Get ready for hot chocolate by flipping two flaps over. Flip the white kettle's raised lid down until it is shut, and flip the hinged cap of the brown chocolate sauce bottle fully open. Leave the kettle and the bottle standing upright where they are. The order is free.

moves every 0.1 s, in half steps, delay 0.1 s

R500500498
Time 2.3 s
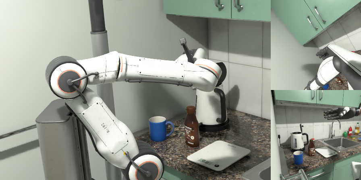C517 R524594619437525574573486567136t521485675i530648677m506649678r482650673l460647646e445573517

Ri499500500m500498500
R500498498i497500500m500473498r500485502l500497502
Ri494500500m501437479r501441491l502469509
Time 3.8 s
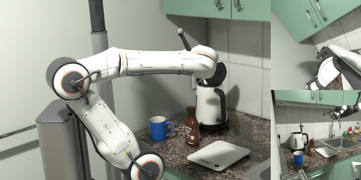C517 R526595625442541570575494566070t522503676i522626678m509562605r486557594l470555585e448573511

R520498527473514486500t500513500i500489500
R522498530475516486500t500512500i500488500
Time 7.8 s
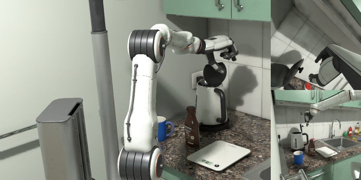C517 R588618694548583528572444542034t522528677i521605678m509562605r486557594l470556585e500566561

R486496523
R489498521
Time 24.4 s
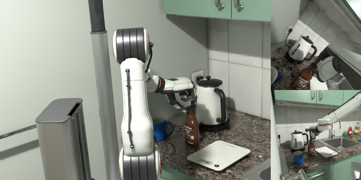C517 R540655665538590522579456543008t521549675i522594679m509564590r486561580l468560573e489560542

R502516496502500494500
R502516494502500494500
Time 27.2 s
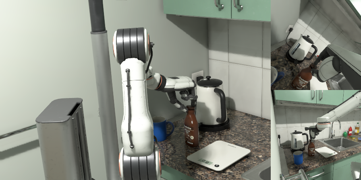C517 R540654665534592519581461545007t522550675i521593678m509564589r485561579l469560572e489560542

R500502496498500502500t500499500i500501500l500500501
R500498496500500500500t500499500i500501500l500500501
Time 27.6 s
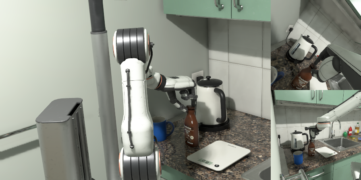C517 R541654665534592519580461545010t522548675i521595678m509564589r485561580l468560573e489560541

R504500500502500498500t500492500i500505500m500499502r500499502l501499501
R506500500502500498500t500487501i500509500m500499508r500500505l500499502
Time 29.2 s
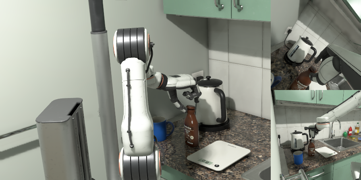C517 R543652667536591521579458544028t522533677i522601678m509562605r486557594l470555584e490560542

R512482503
R516478505
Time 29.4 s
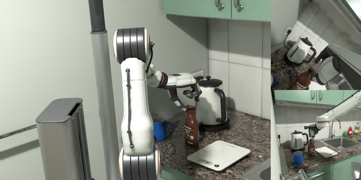C517 R544650668536591521579458544027t522533677i522601678m509562605r486557594l470555584e490560542

R522476507
R527472512
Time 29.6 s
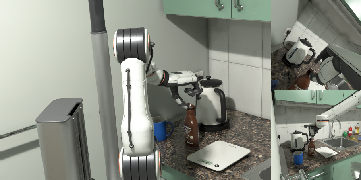C517 R546648669536591521580458544027t522533677i522601678m509562605r486557594l470555584e490560542

R531472514
R535480514
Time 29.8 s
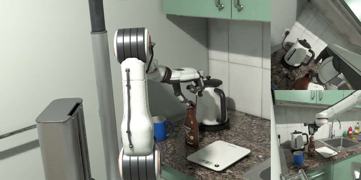C517 R549645670536591521580458544027t522533677i522601678m509562605r486557594l470555584e490561543

R533490514500500498500
R531498514
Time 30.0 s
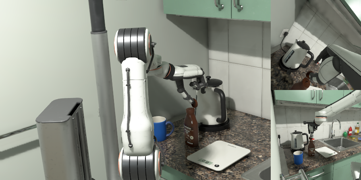C517 R553643672536591520580458544027t522533677i522601678m509562605r486557594l470555584e491561545

R525502512
R520506507
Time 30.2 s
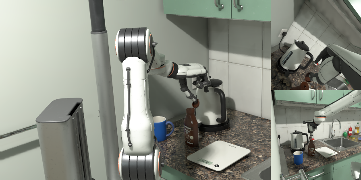C517 R556643674537591520579458544027t522533677i522601678m509562605r486557594l470555584e492561547

R514506505
R510506503
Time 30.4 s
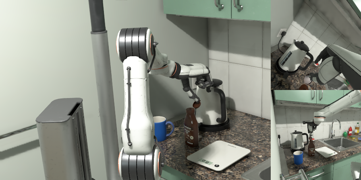C517 R558644675537591520579458544027t522533677i522601678m509562605r486557594l470555584e492561548

R508504503
R506502500
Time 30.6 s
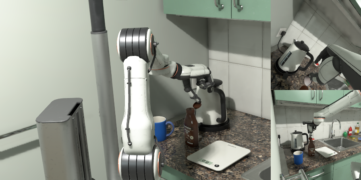C517 R559645675537591520579458544027t522533677i522601678m509562605r486557594l470555584e492562549

hold
hold
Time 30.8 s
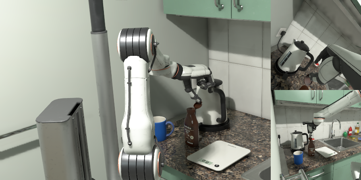C517 R559645676537591521579458544027t522533677i522601678m509562605r486557594l470555584e492562549

hold
R498494496
R496490496t500497500i500501500
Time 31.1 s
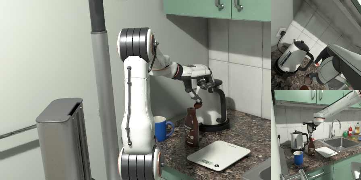C517 R559645676537591521579458544027t522533677i522601678m509562605r486557594l470555584e492562549

R492484493t500491500i500507500
R488480493t500486500i500512500
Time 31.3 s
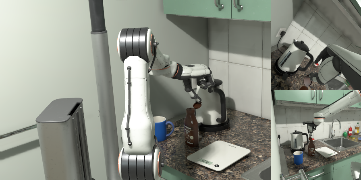C517 R559644675537591521579458544029t521531677i522602678m509562605r486557594l470555584e492561548

R481468489t500484500i500516500
R471458482t500483500i500517500
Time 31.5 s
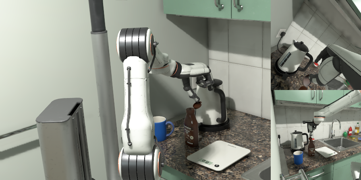C517 R557642675537591521579457544042t521522677i522610678m509562605r486557594l470555584e491561546

R456446473t500483500i500518500
R442440468t500482500i500517500
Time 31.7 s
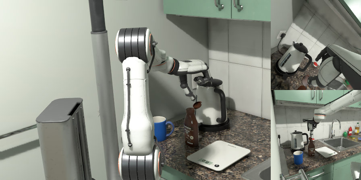C517 R554637673537590521579457544059t521512677i522622679m509562605r486557594l470555584e490560541

R432440465t500482500i500517500
R432446463t500484499i500513499
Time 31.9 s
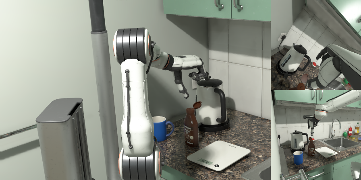C517 R547630669537590521579457544076t521500677i522633679m509562605r486557594l470555584e489560535

R440458466t500488498i500512498
R454470473t500493498
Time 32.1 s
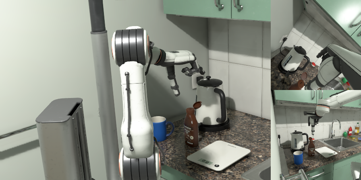C517 R540624666538590522579457544092t521489677i522642678m509562605r486557594l470555584e489560530

R475484484
hold
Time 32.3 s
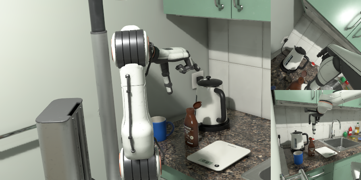C517 R535622663538590521579457544098t521485675i522647676m509562605r486557594l470555584e489560528

hold
hold
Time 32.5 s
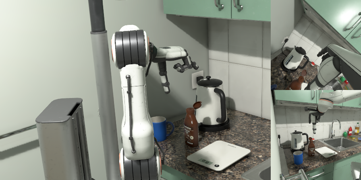C517 R535621663537590521579457544100t521484675i522648676m509562605r486557594l470555584e489560528

hold
hold
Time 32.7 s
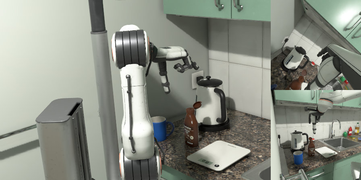C517 R535621663537591521579458544100t521484675i522648676m509562605r486557594l470555584e489560528

hold
hold
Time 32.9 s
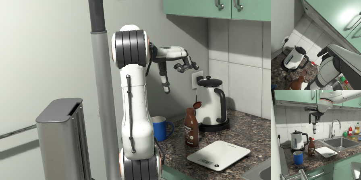C517 R535621663537591521579458544100t521484675i522648676m509562605r486557594l470555584e489560528

hold
hold
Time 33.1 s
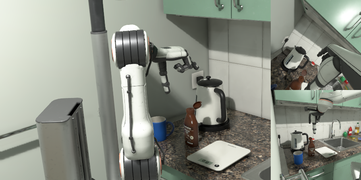C517 R535622663537591521579458544100t521484675i522648676m509562605r486557594l470555584e489560528

hold
hold
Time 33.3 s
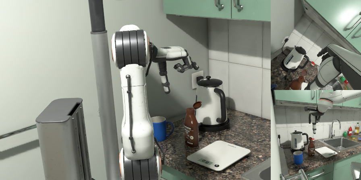C517 R535622663537591521579458544100t521484675i522648676m509562605r486557594l470555584e489560528

done
